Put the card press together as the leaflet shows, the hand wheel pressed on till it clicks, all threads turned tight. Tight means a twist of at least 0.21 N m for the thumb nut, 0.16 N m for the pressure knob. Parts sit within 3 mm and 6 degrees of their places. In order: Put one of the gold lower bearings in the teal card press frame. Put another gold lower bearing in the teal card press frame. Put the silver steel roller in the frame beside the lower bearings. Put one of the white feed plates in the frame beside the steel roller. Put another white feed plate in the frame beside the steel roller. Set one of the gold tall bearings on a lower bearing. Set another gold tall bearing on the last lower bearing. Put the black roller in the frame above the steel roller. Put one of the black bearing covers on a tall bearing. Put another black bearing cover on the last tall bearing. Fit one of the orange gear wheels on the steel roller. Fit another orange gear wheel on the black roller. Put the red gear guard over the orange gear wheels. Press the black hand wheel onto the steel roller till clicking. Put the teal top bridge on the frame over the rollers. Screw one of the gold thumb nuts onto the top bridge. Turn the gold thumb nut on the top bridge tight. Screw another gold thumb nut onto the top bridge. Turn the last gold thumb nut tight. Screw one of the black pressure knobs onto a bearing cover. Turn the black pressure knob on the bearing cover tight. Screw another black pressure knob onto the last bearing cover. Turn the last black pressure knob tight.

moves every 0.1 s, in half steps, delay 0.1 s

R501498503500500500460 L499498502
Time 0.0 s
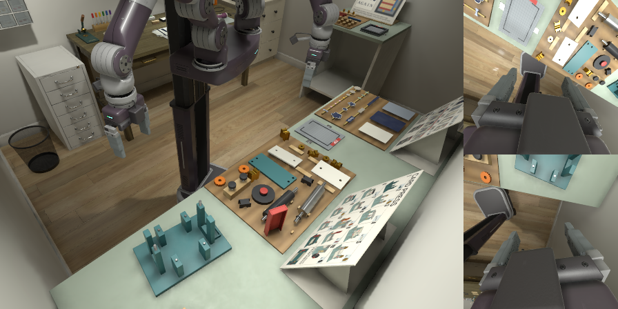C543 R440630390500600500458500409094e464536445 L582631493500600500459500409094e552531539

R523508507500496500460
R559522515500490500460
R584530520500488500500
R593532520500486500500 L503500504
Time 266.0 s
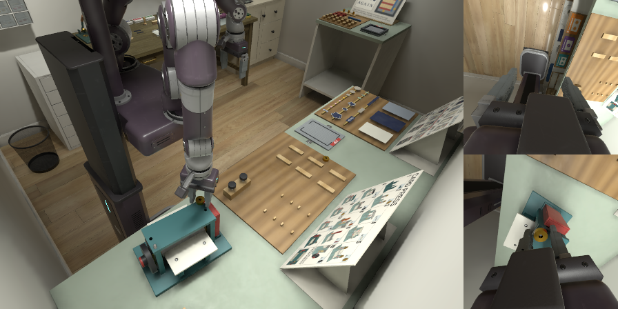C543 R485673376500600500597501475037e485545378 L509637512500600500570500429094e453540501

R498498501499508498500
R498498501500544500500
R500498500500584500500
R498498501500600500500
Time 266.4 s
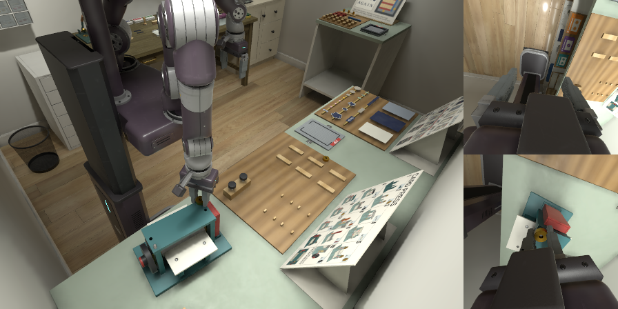C543 R485673376500600500583500444026e484545378 L509637512500600500570500429094e453540501

R497498500500602500500
R498498501500602500500
R498498501500602500500
R498498501501602502500
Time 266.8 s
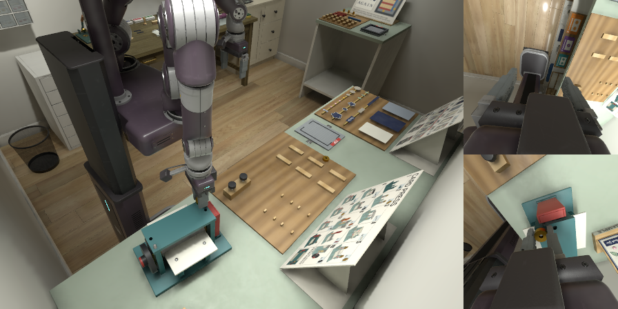C543 R485673376500600500529500404025e484545378 L509637512500600500570500429094e453540501

R497498502501602502500
R497498502500602500500
R498498504500602500500
R498498504500602500500
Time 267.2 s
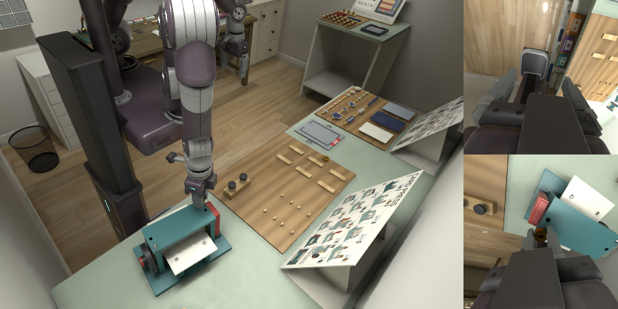C543 R485673375500600500443500418025e484545378 L509637512500600500570500429094e453540501

R498498504500602500500
R498498504501602502500
R498498504501602502500e502500496
R499498506500600500500
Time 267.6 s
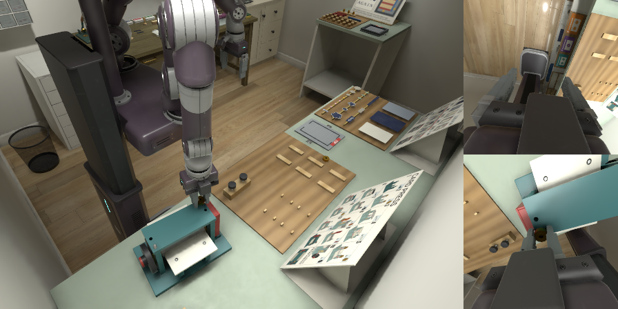C543 R485673375500600500402500482025e484545377 L509636512500600500570500429094e453540501

R499498506500602500500
R499498506501602502500
R501498504501602502500
R501498504500602500500e504500495 Le500502500
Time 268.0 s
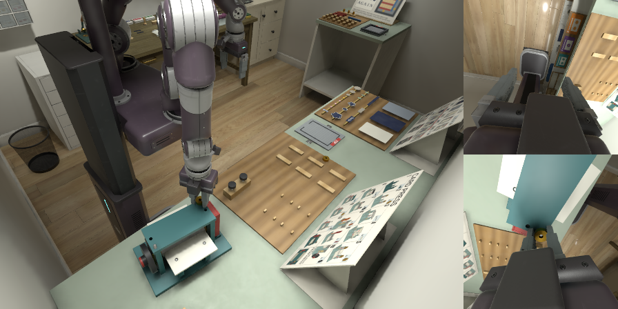C543 R485673375500600500413500549025e484545377 L509636512500600500570500429094e453540501

R501498504500604500500
R501498504501602502500
R501498504501602502500
R502498503500602500500
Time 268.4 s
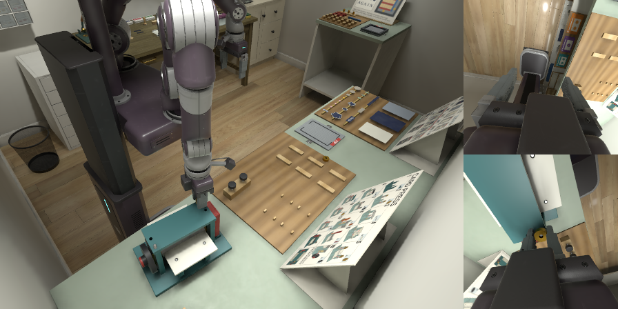C543 R485673376500600500474500596025e485545376 L509636512500600500570500429094e453540501

R502498503500602500500
R502498503500602500500
R501498502500602500500e501498494 Le500502500
R501498502500600500500
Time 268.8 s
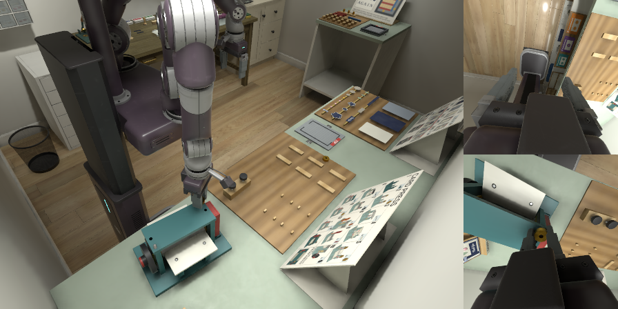C543 R485673376500600500551500586025e485545376 L509636512500600500570500429094e453541501

R501496502500594500512
R501496502500560500500
R501498502500514500500
R498500501500458500500
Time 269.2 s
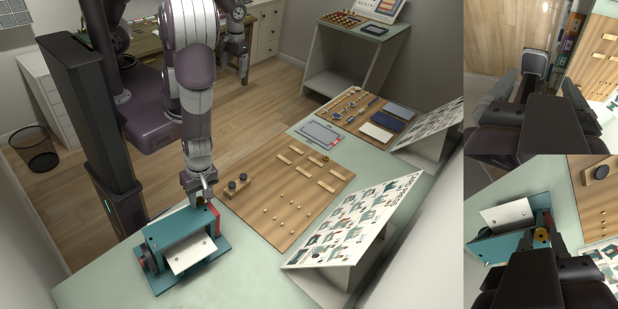C543 R485673376500600500588500548037e485545376 L509637512500600500570500429094e452541501

R498498501500416500500
R498498501500400500500
R498498501500400500500
R498498501500398500500
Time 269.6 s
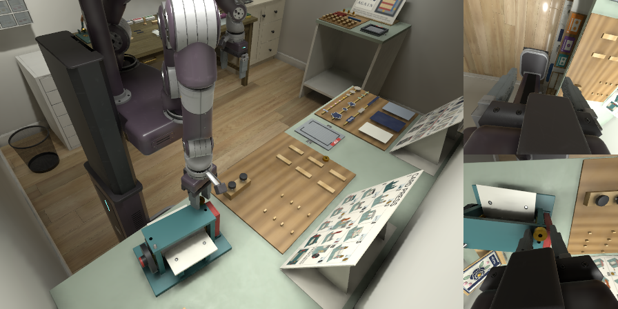C543 R485673376500600500536500593037e485545376 L509637512500600500570500429094e452541501

R498498501499398498500
R498498501500398497500
R498498501502398499500
R498500501500400500500
